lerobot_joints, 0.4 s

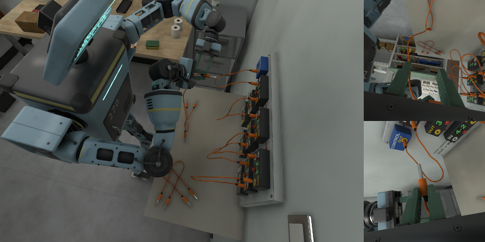R joints 84 -1 -65 111 32 -87 116, 422 162 339, 66 55 -51, -4 -65 -76, 13. L joints 104 68 -88 102 138 -76 111, 407 248 287, -12 -74 -66, 99 -17 0, 43. Torso joints 511. Base. Camera 449 -366 896, -10 46 -88, 98 22 0
{"right_j1.pos": 84.5, "right_j2.pos": -0.6, "right_j3.pos": -64.9, "right_j4.pos": 110.9, "right_j5.pos": 32.1, "right_j6.pos": -86.8, "right_j7.pos": 115.6, "right_grip.pos": 11, "left_j1.pos": 104.1, "left_j2.pos": 67.7, "left_j3.pos": -87.6, "left_j4.pos": 101.7, "left_j5.pos": 138.0, "left_j6.pos": -76.2, "left_j7.pos": 111.5, "left_grip.pos": 39, "t1.pos": 511.2, "forward.pos": 0.0, "left.pos": 0.0, "turn_left.pos": 0.0}

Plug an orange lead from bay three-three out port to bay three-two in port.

{"right_j1.pos": 92.5, "right_j2.pos": -2.5, "right_j3.pos": -54.3, "right_j4.pos": 105.0, "right_j5.pos": 41.7, "right_j6.pos": -85.3, "right_j7.pos": 110.7, "right_grip.pos": 0, "left_j1.pos": 104.1, "left_j2.pos": 67.7, "left_j3.pos": -87.7, "left_j4.pos": 101.7, "left_j5.pos": 137.9, "left_j6.pos": -76.2, "left_j7.pos": 111.5, "left_grip.pos": 39, "t1.pos": 511.5, "forward.pos": -0.1, "left.pos": 0.0, "turn_left.pos": 0.0}
